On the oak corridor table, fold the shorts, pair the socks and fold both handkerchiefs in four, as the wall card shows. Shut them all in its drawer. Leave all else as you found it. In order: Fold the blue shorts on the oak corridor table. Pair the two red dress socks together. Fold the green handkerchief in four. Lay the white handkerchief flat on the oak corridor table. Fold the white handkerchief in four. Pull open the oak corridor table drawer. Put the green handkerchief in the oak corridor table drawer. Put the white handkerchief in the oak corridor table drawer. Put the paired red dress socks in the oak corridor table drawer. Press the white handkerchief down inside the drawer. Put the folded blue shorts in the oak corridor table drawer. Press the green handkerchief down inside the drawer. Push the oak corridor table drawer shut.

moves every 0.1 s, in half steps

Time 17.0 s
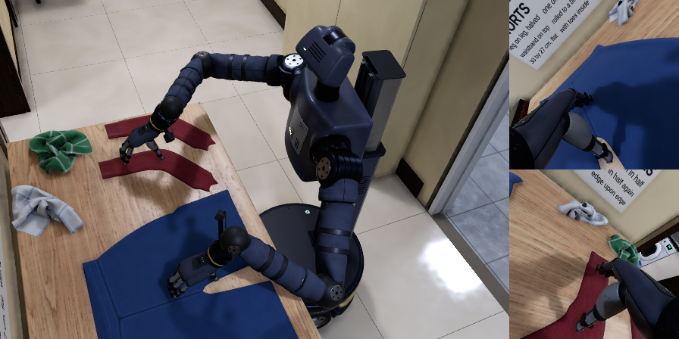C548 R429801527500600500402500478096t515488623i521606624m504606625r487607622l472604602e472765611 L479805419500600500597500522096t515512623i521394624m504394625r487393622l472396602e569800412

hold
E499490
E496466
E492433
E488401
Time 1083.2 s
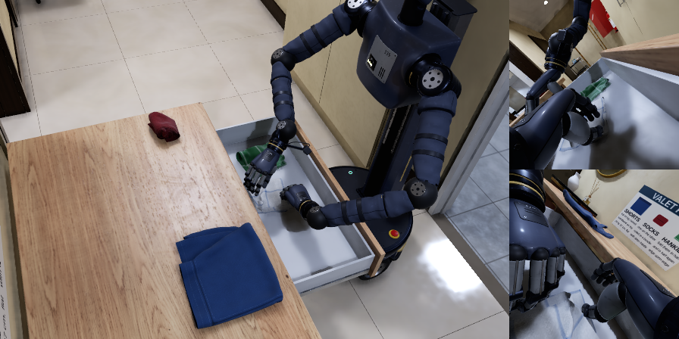C548 R527827525480593470449464421050t515514624i521579626m504579625r488579622l473582609e546774637 L558838519485591539532542415015t515468624i521439625m504439625r487438622l472436609e637766474

R504478529511494492500 L500484473
R505478531512494493500 L500484469
R507478532512494493500 L499486466
R505484531510496494500 L498488468
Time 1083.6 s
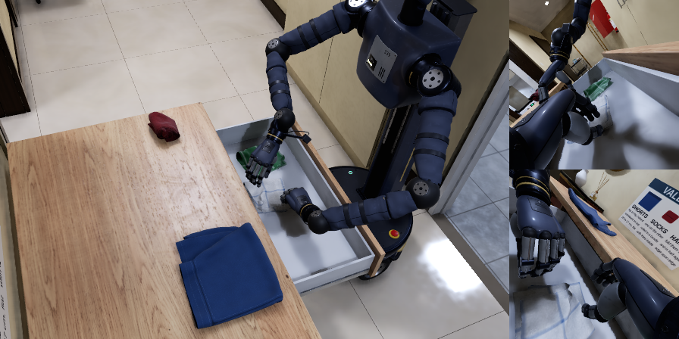C548 R528823532486596477451474417050t515514624i521579626m504579625r488579622l473582609e540767641 L557835513485591540532542415014t515468624i521439625m504439625r487438622l472436609e637764473

R504488529510496494500 L496488471
R504492524507496495500 L498490477
R503494517506498496500 L500494482
R500496509
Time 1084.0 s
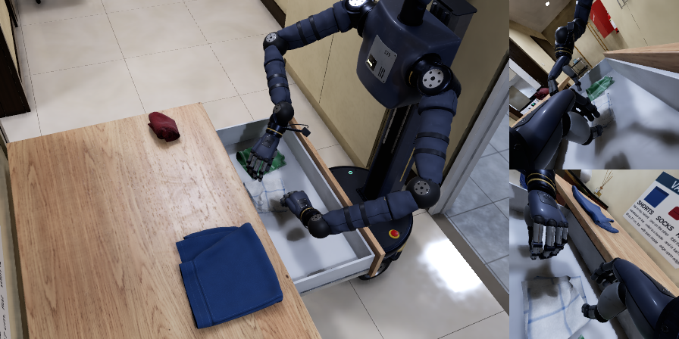C548 R529821536490598482452479415050t515514624i521579626m504579625r488579622l473582609e537763645 L557833508485591539532542415014t515468624i521439625m504439625r487438622l472436609e637763472

R501498503
hold
hold
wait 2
R497494505500498500500 L498490499496494498500t500508500i500491500m500492500r500492500l500492500
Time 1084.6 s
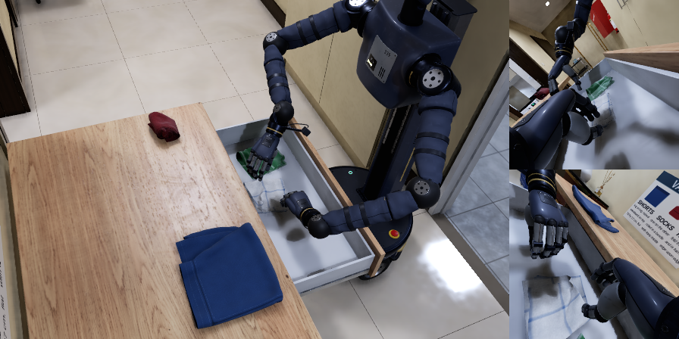C548 R529821536490598482452479415050t515514624i521579626m504579625r488579622l473582609e537763645 L557833508485591540532542415014t515468624i521439625m504439625r487438622l472436609e637763472

R495488511 L496478500493486496500t500517500i500483500m500487500r500484500l500487501
R491482518501498498500 L494470499488478492500t500518500i500482500m500482500l500485500
R490480520503496499500 L491466500486474491500r500489500l501488499e523458476
R489478522503494499500 L490466497486472493500r500494500
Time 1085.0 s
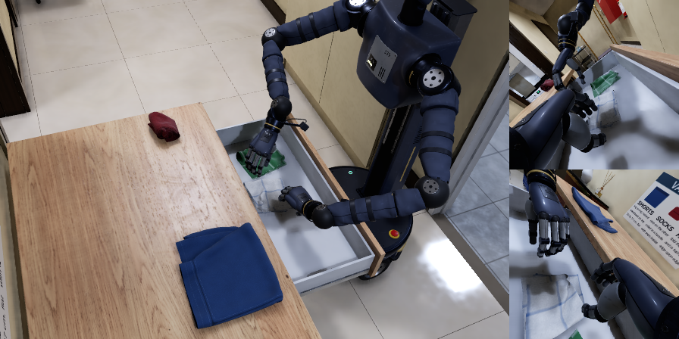C548 R528818539491598483454480414050t515514624i521579626m504579625r488579622l473582609e535760648 L556828508485594530545534418049t515485625i521421625m504421625r487422622l472420610e641757468

R488480521503496499500 L492472498486472491500
R488480521503496499500 L493480501486472491500
R489482522503496499500e489470517 L491488500487472494500
R489482522503496499500 L490494502489472495500
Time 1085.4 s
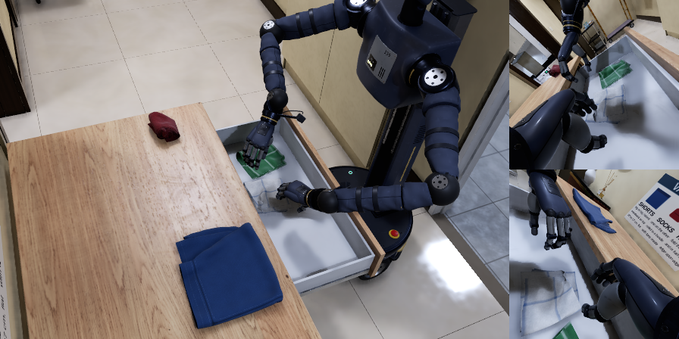C548 R525814544492598484456482412050t515514624i521579626m504579625r488579622l473582609e533754652 L554823507485597517563523426053t515487624i521420625m504419625r487419622l473417609e644749465

R488482521 L488498505490470493500
R488484521502498496500 L489502508492470494500
R485482522502496496500 L488502510492470494500
R486484520503496499500 L487502514492472494500
